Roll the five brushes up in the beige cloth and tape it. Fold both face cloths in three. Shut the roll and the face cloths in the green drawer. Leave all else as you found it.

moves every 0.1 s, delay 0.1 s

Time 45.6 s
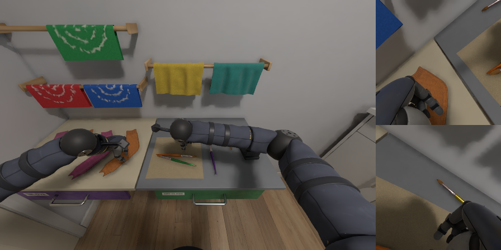C539 R500613354500600500529500596007t515531624i515563625m507544574r490540566l479539559e573567314 L433609334500600500499500400007t515469624i515437626m506457574r490460566l479461559e369576262 E500539

R511496505500506500500
hold
hold
hold
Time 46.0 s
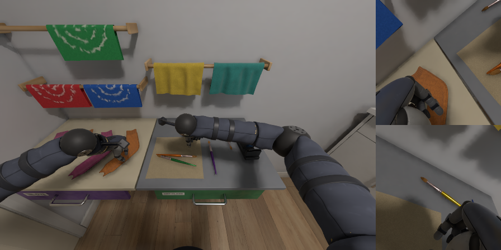C539 R504612356500600500535500594007t515531624i515563625m507544574r490540566l479539559e575567314 L433609334500600500499500400007t515469624i515437626m506457574r490460566l479461559e369576262 E500539

R503500502500502500500t500494500i500506500
R508500504500505500500
R515500506500510500500e504493500
R520500509500514500500e503487501
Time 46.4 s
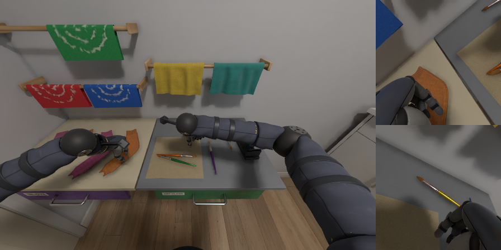C539 R508612357500600500543500590015t515526624i515568625m507544574r490540566l479539559e576566314 L433609334500600500499500400007t515469624i515437626m506457574r490460566l479461559e369576262 E500539

R523500511500516500500e505489500
R524500511499516500500e503493500
R524500511499516499500e503490500
R524500511500517499500e503487500
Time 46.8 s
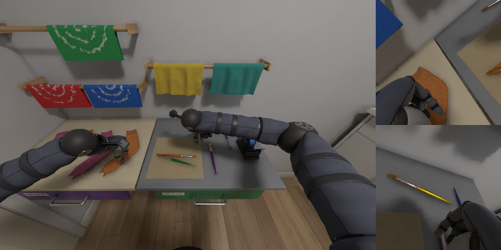C539 R518613362500600499563501578016t515525624i515569625m507544574r490540566l479539559e577561314 L433609334500600500499500400007t515469624i515437626m506457574r490460566l479461559e369576262 E500539

R524500511501517500500e503487500
R525499511500517500500e503489500
R525500511500517500500e502491500 Le499499500
R524500511500517500500e501491500 L500499500
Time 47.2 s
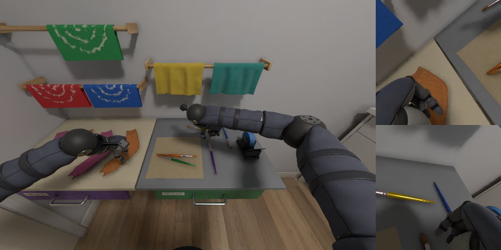C539 R529612367500600500581500559016t515525624i515569625m507544574r490540566l479539559e579556314 L433609334500600500499500400007t515469624i515437626m506457574r490460566l479461559e369576262 E500539

R524499511500517500500e499488500 Le500496500
R524500511500517500500e497489501
R524500511500516500500
R523502511500515500500
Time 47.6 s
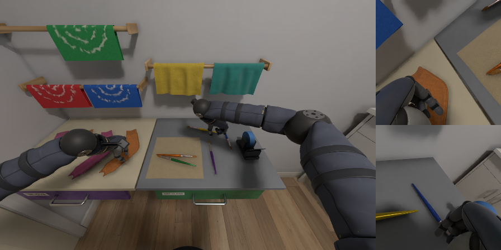C539 R539612372499600500593501537016t515525624i515569625m507544574r490540566l479539559e579553314 L433609334500600500499500400007t515469624i515437626m506457574r490460566l479461559e369575262 E500539

R522505510500513499500
R520506509500512499500
R520507509500511500500
R519508509500511500500
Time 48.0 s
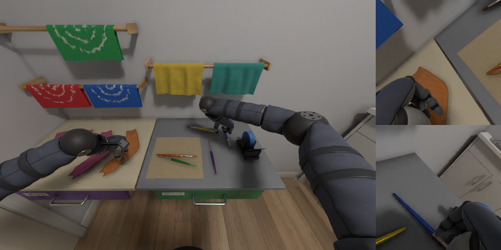C539 R548615376500600500598500518016t515525624i515569625m507544574r490540566l479539559e578555314 L433609334500600500499500400007t515469624i515437626m506457574r490460566l479461559e369575262 E500539

R519508509500510500500
R517507508500509500500
R513505506500507500500
R508503504501505499500
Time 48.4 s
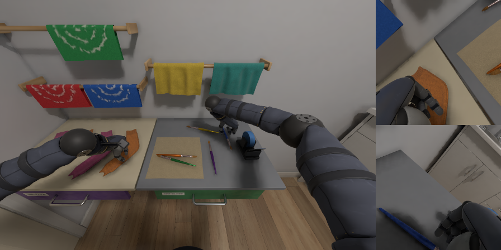C539 R555618380499600499600501505016t515525624i515569625m507544574r490540566l479539559e577557314 L433609334500600500499500400007t515469624i515437626m506457574r490460566l479461559e368575262 E500539

hold
R501500500500501500500
hold
hold
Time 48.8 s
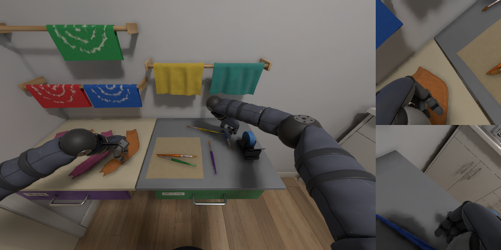C539 R556618380500600500600500502016t515525624i515569625m507544574r490540566l479539559e576557314 L433609334500600500499500400007t515469624i515437626m506457574r490460566l479461559e369575262 E500539

L506501499
L513501498
L522502498
L530502497
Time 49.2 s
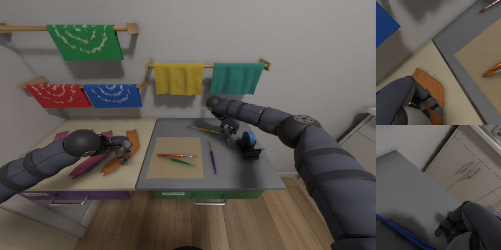C539 R556618380500600500600500502016t515525624i515569625m507544574r490540566l479539559e576557314 L438609334500600500499500400007t515469624i515437626m506457574r490460566l479461559e371579266 E500539

L535503496
L536503495
L536503495
L535503496
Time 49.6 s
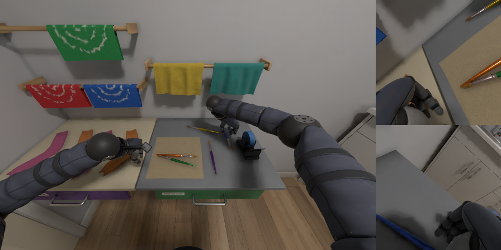C539 R556618380500600500600500502016t515525624i515569625m507544574r490540566l479539559e576557314 L452611332500600500499500400007t515469624i515437626m506457574r490460566l479461559e378585275 E500539

L535503496
L536503495
L536503495
L535503496
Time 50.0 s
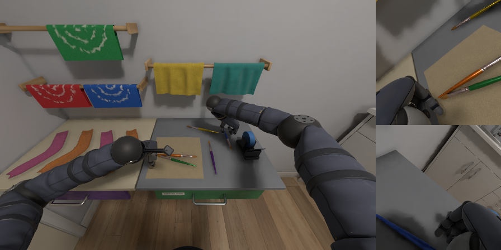C539 R556618380500600500600500502016t515525624i515569625m507544574r490540566l479539559e576557314 L469612330500600500499500400007t515469624i515437626m506457574r490460566l479461559e395593289 E500539

L535503496e532507521
R500501500 L534504496e531505518
R500502500500499500500 L532505496e530506515
R500503499 L530506496
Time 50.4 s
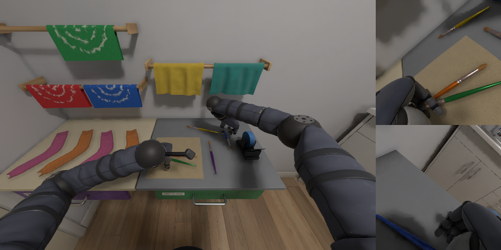C539 R556619380500600500600500503016t515525624i515569625m507544574r490540566l479539559e576558314 L484614328500600500499500400007t515469624i515437626m506457574r490460566l479461559e409596297 E500539

R500503499 L528507497
R500503500 L528507498
R500504500500499500500 L528508497
R499504499 L527508497
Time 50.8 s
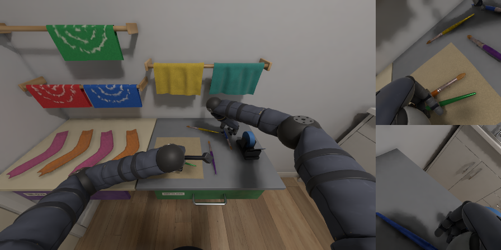C539 R556620380500600500600500504016t515525624i515569625m507544574r490540566l479539559e577558314 L496617327500600500499500400007t515469624i515437626m506457574r490460566l479461559e421599301 E500539

R500504499 L523507498
R500505500 L517508498
R500506500 L510508498
R499506500 L505508499
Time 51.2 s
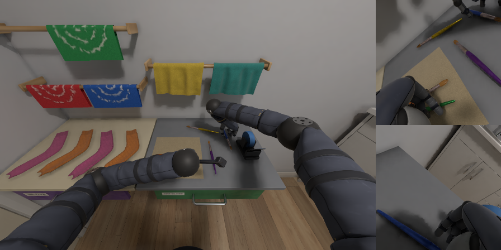C539 R556623380500600500600500504016t515525624i515569625m507544574r490540566l479539559e576559314 L504621326500600500499500400007t515469624i515437626m506457574r490460566l479461559e428601301 E500539

R500505500 L502508500
R500505499 L501507501
L501505503
R500502500 L501503505
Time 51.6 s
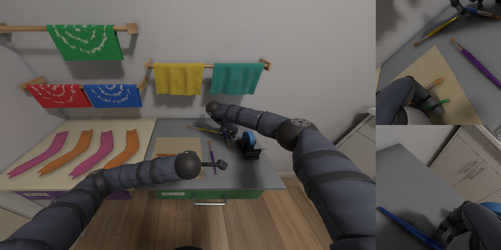C539 R556624380500600500600500504016t515525624i515568625m507544574r490540566l479539559e576560314 L505624326500600500499500400007t515469624i515437626m506457574r490460566l479461559e428602301 E500539

L500501506e498496502
L500500506
L500500507
L500500507
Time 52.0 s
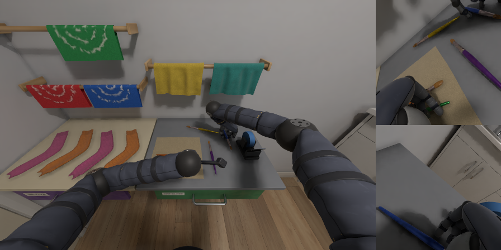C539 R556625380500600500600500504016t515525624i515568625m507544574r490540566l479539559e576560314 L505624329500600500499500400007t515469624i515437626m506457574r490460566l479461559e428601301 E500539

L500499507
L500500507
Ri499501500 L500500507
L500500506
